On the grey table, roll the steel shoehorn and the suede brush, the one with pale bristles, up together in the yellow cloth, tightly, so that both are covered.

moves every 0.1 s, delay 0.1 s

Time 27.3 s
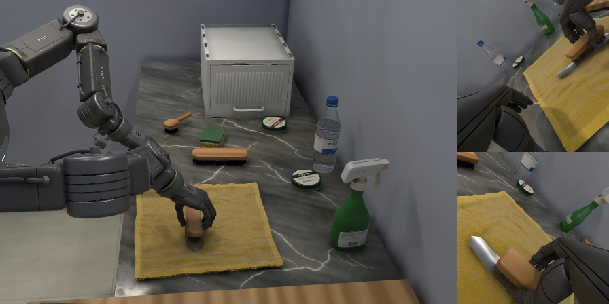C532 R483686472500600500598500518036t513514605i518563606m503563606r489562603l477561592e453609399 L451680514507600500401507487081t513511603i517412605m504410605r490410602l476412585e399607577

Rl500505500
Rl499504500
hold
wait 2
R499486499 Lt500495501i500505500m500505500r500505500l500503502
R497475497t500503500i500497500m500496500r500497500l500497500e496483496 Lt500490501i500511500m500511500r500511500l500508504
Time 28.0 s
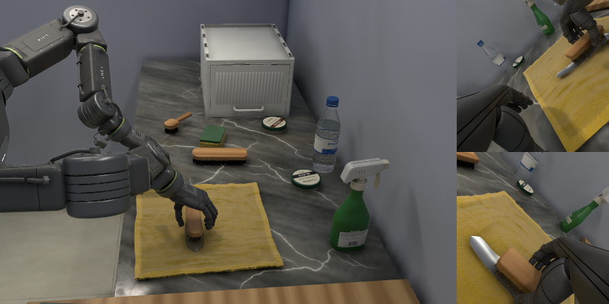C532 R483686472500600500598500518046t513510605i518568606m503568606r489568603l477571592e453609399 L451680514507600500401507487081t513511603i517412605m504410605r490410602l476412585e399607577

R490472489500501499500t500509500i500492500m500494500r500495500l500495500 Lt500487501i500510500m500512500r500511500l500508504
R481478479500501498500t500505500i500490500r500495500l500495500 L499500498t500487500i500507499m500512500r500511500
R471488469500502498500t500505500i500494500m500494500r500494500l500495500 L498502491t500488500i500507499m500512500r500511500l500506503
R465494461501502497500t500504500i500497500m500495500r500494500l500495500 L497506483t500488500i500511500m500512500r500511500l500511502
R462498457501503497500t500502499i500498499m500499499l500496500 L497509477t500487500i500512500m500512500r500511500l501515502
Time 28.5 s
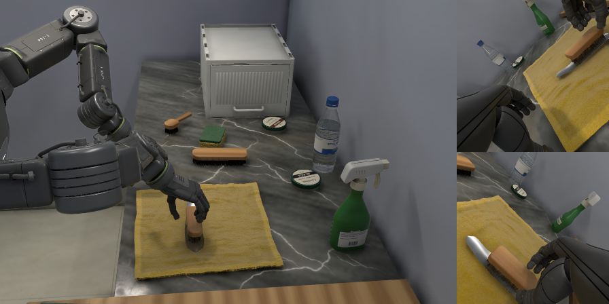C532 R479677466502600500598498517032t513516605i518559606m503562606r489563603l477565592e450603392 L450680514507600500401507487055t513494604i517426605m504427605r490426603l476421590e400608576

R462500457500503497500t500509498i500494499m500497499l500497500 L497510475t500489500i500512500m500511500r500512500l501513500
R464505463500503498500t500501500i500499500m500499500 L497509475t500496500i500502500m500501500r500506500e527504478
R467511471500502498500t500506499i500497499m500497499 L496509476t500501500i500502500m500501500l500499500
R472521482t499498501i500503500m501500500 L497506484t500501500r500502500l500502500
R477526490 L498503491t500496499i500504499m500503499
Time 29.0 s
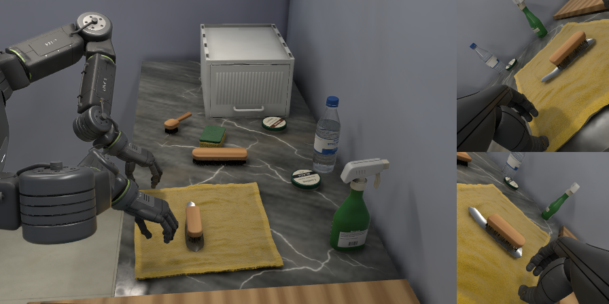C532 R464678450507600501599493513022t513522604i518556605m503558605r489558603l477560592e446603377 L450684504507600501401507487031t513482605i517438605m504438605r490439603l477437592e411610568

R485521497t500497501m500501501 Lt500498500i500502500m500502500l500501500
Lt500498500m500501500l500501500
Lt500494499i500503500m500501500l500501500
Lt500499500i500501500m499500500
Lt500495499i500503499m500502500
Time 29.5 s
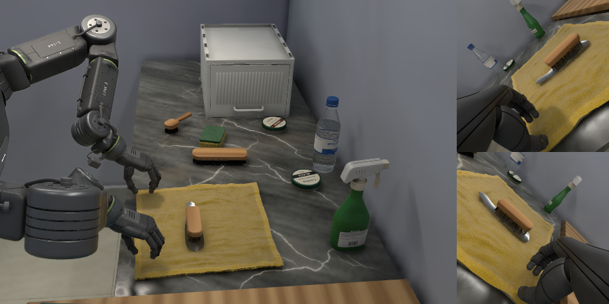C532 R458685447507600501599493513025t513521605i518558605m503558605r489558603l477560592e447609377 L449685501507600500401507487025t513479604i517442605m504441605r490441603l477439592e414610566

R499501500 L499501500t500502500i500499500m500501500
R499507500 L500507500
R500514500 L500514500
R501519500e504511506 L500519500
R501519500e504511506 L499520500
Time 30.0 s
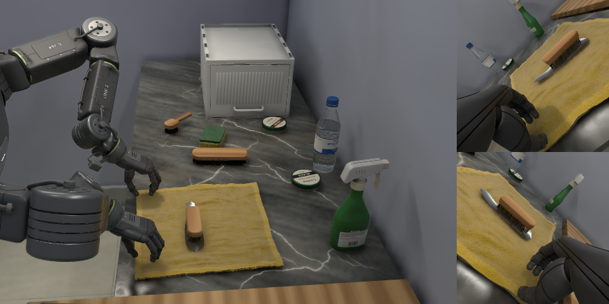C532 R458688447507600501599493513025t513521605i518558605m503558605r489558603l477560592e447610378 L450688501507600500401507487024t513479604i517442605m503442605r490441603l477439592e414612566

R500514500e503508505 L499514500
Rt500504500i500498501m500497500r500496500l500497500 Lt500499500i500502500m500502500r500504500l500503500
R500502499t500506500i500496500m500494500r500494500l500495500 L500502500t500497500i500504500m500504500r500506500l500505500
R502502499i500495500r500494500l500495500 L502502500t500498501i500505500m500504500r500506500
R504502499t500505500i500494500m500494500r500494499l500495500 L503501501t500498501i500505500m500504500r500506499l500505500
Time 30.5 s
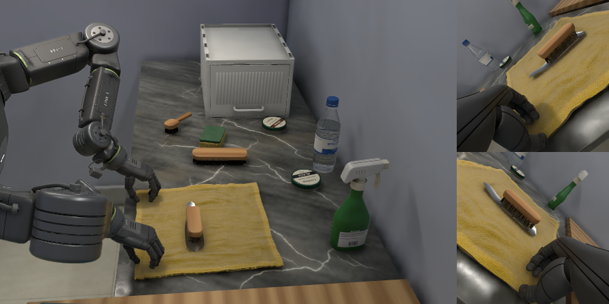C532 R458692447507600501599493513019t512524605i518556605m503555606r489554603l476557592e448613379 L450692501507600500401507487020t513477604i517445605m503444605r490446603l477443592e415615565

R504502500t500504500i500495500m500494500r500494499l500495500 L503501501t500497501i500505500m500504500r500506499l500505500
R504502500t500504500i500494500m500494500r500494500l500495500 L503502501t500496500i500505500m500504500r500506500l500505500
R503502500t500504500i500494500m500494500r500495500l501495500 L503502500t500495500i500505500m500505500l500505500
R503502500t500504500i500494500m500494500r500495500l501495500 L504502500t500495500i500506500m500505500r500505500l500505500
R503502500t500505500i500494500m500494500r500495500l500495500 L503502500t500495500i500506500m500505500r500505500l500505500
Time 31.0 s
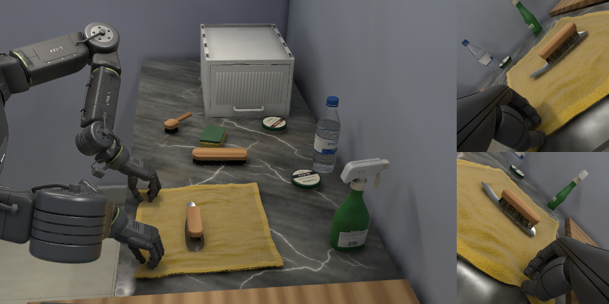C532 R460692447507600501599493513005t512530605i518548606m503547606r489545602l477549592e448613379 L451692502507600500401507487010t512473605i517451606m504451605r490454602l477450592e415615566

R503502500t500505500i500493499m500493499r500495500l500495500 L503502500t500495500i500506500m500505500r500505500l500505500
R503502500t501502499i500493498m500493499r500495500l500495500 L503502500t500495500i500506499m500505500r500505500l500506500
Rt501508497m501496498l500495500 Lt500494500i500506498m500505500r500504500l500506500
R502501499t502518494i499491497m501495497 L502501501t501498499i500506498m500506499
R503493500499500502500t503526490i498488495m501494496 L503493501500500502500t501496499i500503499e499490500
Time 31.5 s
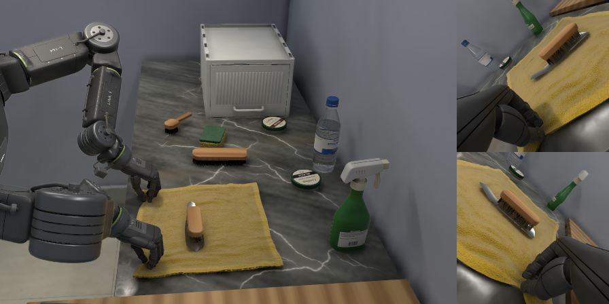C532 R461692447507600501599493513000t512529605i518542605m503541606r489538602l476541592e448612379 L452692502507600500401507487002t512471606i517457606m503456606r490461603l476459592e415615565

R507484500499500505500t503526489m501493496 L506485501500500505500t501486496i500506498m500503498e498482499
R510476501499500507500i499487494 L510476501500500507500t502478492i499509496m500504497
R512473501499500509500t504525490 L512473501500500509500t503473489i498513494m501505496
R516472501499500512500 L517472502499500512500
R520474502499500514500i495488495 L520474502499500514500m501506497
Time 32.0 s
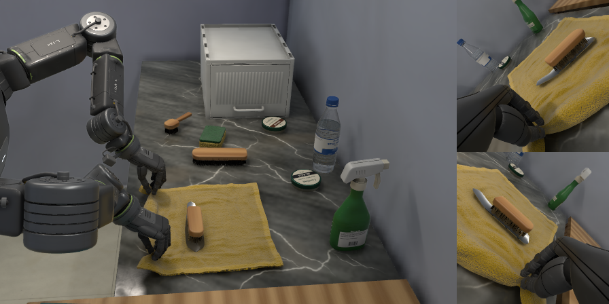C532 R465685448498600499599502513000t515532605i523542605m505541606r489538602l477540592e447606378 L456684502498600500401498487000t514469605i521458606m503458605r490462602l476460592e414608565

R516481502500500511500i493489495 L516481501498500511500i494512495
Li493511495
hold
R499499500i494489495m499493497 Lt502475490i495512495
hold
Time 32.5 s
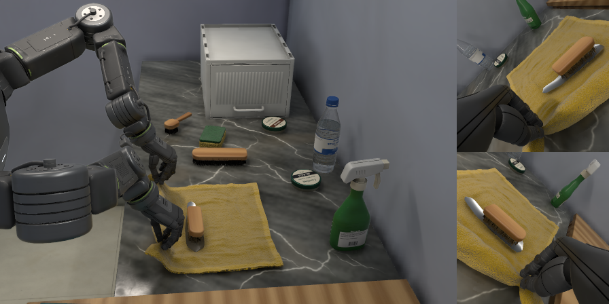C532 R469679448486599498598514513000t515532605i522541605m505541605r489538602l477540592e445601377 L460679503486599498402486487000t512468605i516458605m503459605r490462602l476460592e413603565

Rt501525489
Lm500506497
Lt501475489
Rm501494497 L499500499
hold
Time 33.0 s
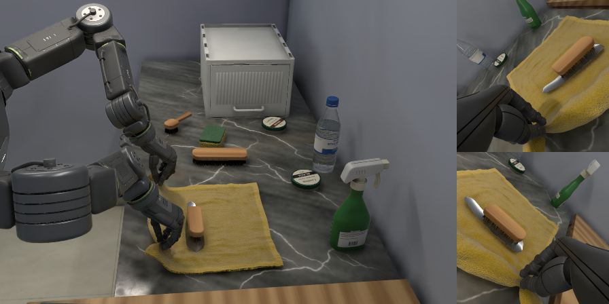C532 R470679448486599498598514513000t515531605i522541605m503539605r489538602l477540592e445601377 L460679503486599498402486487000t514468605i523459605m503460604r490462602l476460592e413603565

hold
hold
R510493500499500507500 L511494502500500506500
R521488502498500514500 L523489503499500512500
R531487503498500519500 L533487504499500517500e512493483
R533491504498500520500t501526489 L536491503498500519500e517498479
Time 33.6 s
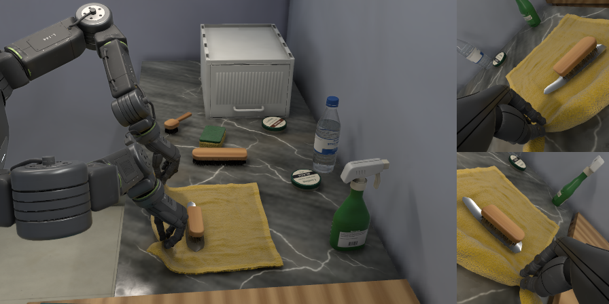C532 R472677448480598497597521513000t514531605i522541605m503539605r489538602l477540592e445600378 L463677503480598498403480487000t514468605i522459605m502460604r490462602l476460592e414602563

R533498504498500520500 L535496503498500519500e520504476
R531503503498500520500i494489495 L534501502498500520500
R529509503499500520500 L531508503498500520500
R527513503499500519500i495488495 L529513502497500520500
R524517502499500518500i497487494e514523538 L525517502497500519500e525525462
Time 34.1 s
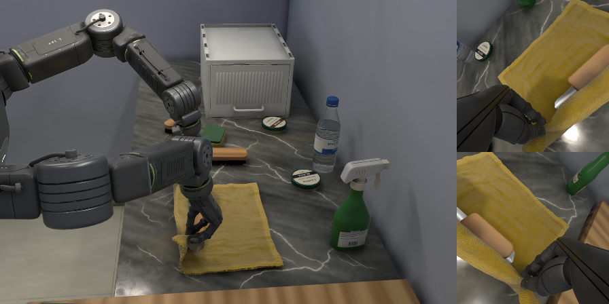C532 R485676450451587493586550511000t513532605i519542605m503539605r489538602l477540592e450604388 L478676505452588494413452488000t514468605i522460605m502460604r490462602l476460592e423604553

R520519502498500516500i498486494e511521540 L521520502498500517500e523524459
R514521501499500513500e509522537 L516522502499500514500e519521460
R510520501499500510500 L511522501499500511500i494511495e514521464
R505515500t502518493i499491496m501498498r500503500l500503500 L506515500t500482493i495507497m501501499r499497500l500497500
Rt501505497i500501499m501506499r499509501l499508500 L502507500500500503500t500495497i497498499m501494500r499492500l500492500
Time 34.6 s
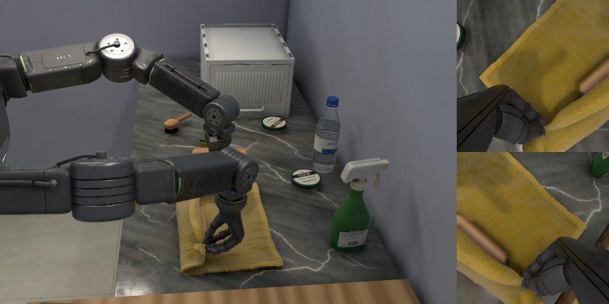C532 R493684452431572491572569510000t512533605i518542606m503540606r489538602l477540592e454614403 L486684506432572491428431491000t514468605i521459605m502460604r490462602l476460592e433614538

Rt500495499i500508500m500512501r500510500l500512500 Lt500505499i499493500m501489501r500489500l500488500
Rt501494499i500510500m500511500l500510500 Lt500507500i498490500m501489501r500492500l500488500
R499499500t501494500i500510499m500508500r501507499 Lt500507500i498492499m500492501r500493500l501495500
Rt501497500i500506499m500502499l501503500 Lt500504500i499496499m500498500r500496500l501497500
Ri500501500r500503500 Lt500501500i500499500l500499500
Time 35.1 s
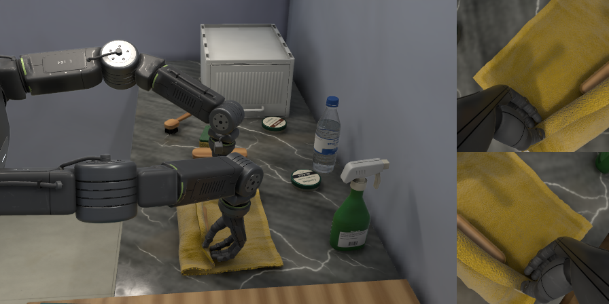C532 R494686452430571491570570509012t513527604i518551605m503552605r489549602l476552592e454616404 L487686506430570491430429491012t513472604i518449605m504448605r489451602l477447592e434616535

Rm500499500 Li500501501
Lt500496499i500499500r500503500l500503500
R500500500t500496500i500503500m500504500r500504500l500504500 L499499500500500498500t501494498i500501499r500504500l500504500
R504501500500500493500m500504500 L503501501501500493500t500497499i500500499r500501500l500501500
R508503501501500486500 L508503501501500486500t500503500i500498500m500498500r500496500l500496500
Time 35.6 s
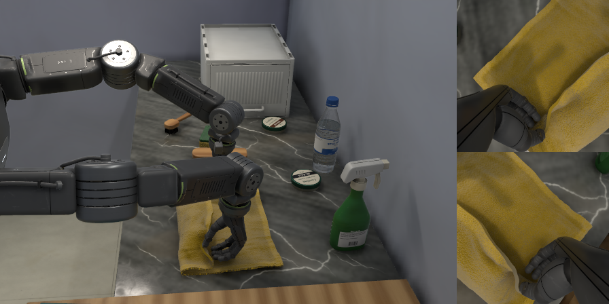C532 R494686452430571491571570509015t513526604i518553605m503553605r489553602l477555592e454616404 L487686506430571491430429491010t513471603i518448605m503448605r489450602l477449592e434616535

R511504501502500481500 L511504502502500481500t500507501i500497501m500496500r500493500l500494500
R512504501502500479500t500497500i500503500m500503500r500503500l500503500 L512504501502500479500t500508501i500496501r500494500l500494500
R511501501502500479500 L511501501502500478500t500507501i500496500m500496500r500494500l500494500
R510497501502500479500m500502500 L510497501502500478500i500497500m500497500e493491516
R506488501503500479500 L506488501502500478500r500498500e491487518
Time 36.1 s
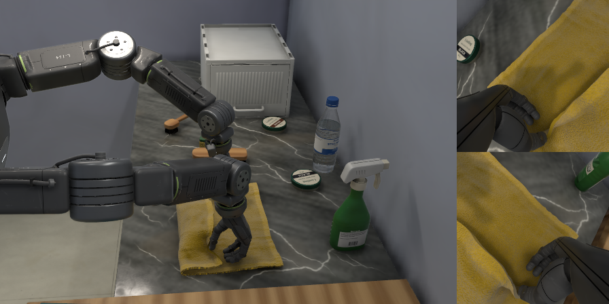C532 R500688452450586493586550511024t513521604i518557605m503558605r489558602l477560592e453612400 L492688507450586494414449489021t513477604i518444605m503444605r489443602l477442592e431612541

R501480500503500479500t500498500i500502500m500502500r500502500l500502500e493479482 L501480500502500479500t500502500i500498500m500498500r500498500l500498500e488485520
R492475499502500479500e491480476 L492476499502500480500t500502500i500498500m500498500r500498500l500498500e484483524
R481476498502500480500e490484473 L482476498501500481500t500502500i500498500e482485527
R469479497502500482500e488485471 L469480497501500482500e480485528
R459484496502500484500 L459484496501500483500
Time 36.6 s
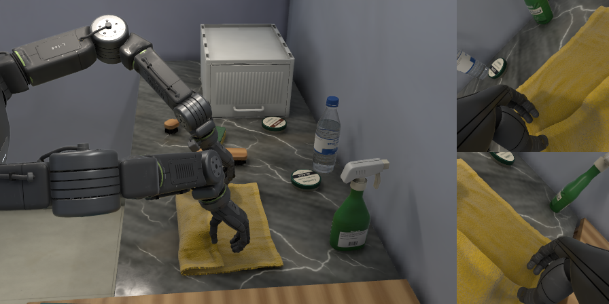C532 R500681452479598497597521513029t513519604i518560605m503560605r489560602l477562592e450603391 L493682507479598498403479487028t513481604i518441605m503440605r489440602l477438592e425604550

R455491496502500486500 L455491495501500485500
R455498496502500487500 L455498495501500487500
R459507496501500489500 L459507496501500489500
R464512496501500490500 L464511496501500491500e495508509
R475510498 L475510497501500494500
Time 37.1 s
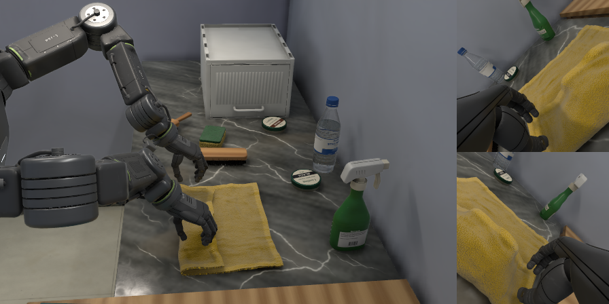C532 R483678450501600500599499513029t513519604i518560605m503560605r489560602l477562592e446600381 L476678505501600500401501487029t513481604i518440605m503440605r489439602l477438592e417601561

L487505498500500497500
R496501499500500499500
hold
L499500500
R499500500
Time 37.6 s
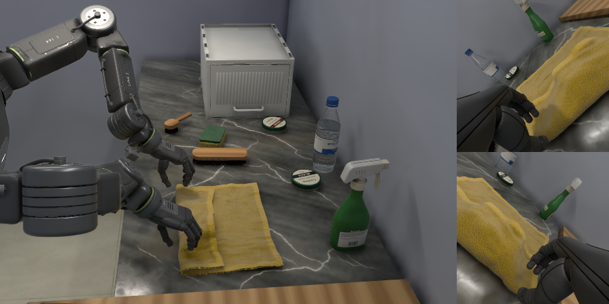C532 R477681449507600501599493513029t513519604i518560605m503560605r489560602l477562592e446602379 L470681504507600501401507487029t513481604i518440605m503440605r489439602l477438592e416603562

R499501500 L499501500
R500507499 L499506501
R501513498 L500513502e502515503
R501518498 L500518502e502523505
R501520498 L500521502
R501521498 L500521503
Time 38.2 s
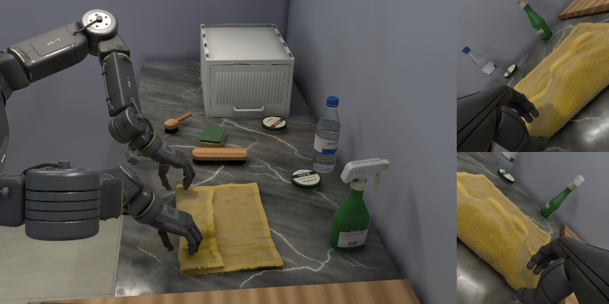C532 R478685449507600501599493513029t513519604i518560605m503560605r489560602l477562592e447604380 L470685504507600501401507487029t513481604i518440605m503440605r489439602l477438592e416607563

R501520498 L500520502
R500514498 L499513501
Rt500502500i500497500m500497500r500497500l500498500 Lt500497500i500503500m500502500r500504500l500502500
R500501500t500504500i500495500m500495500r500495500l500496500 L499502501t500495500i500505500m500504500r500506500l500505500
Rt500504500l500496500e500505499 L500501501t500495500
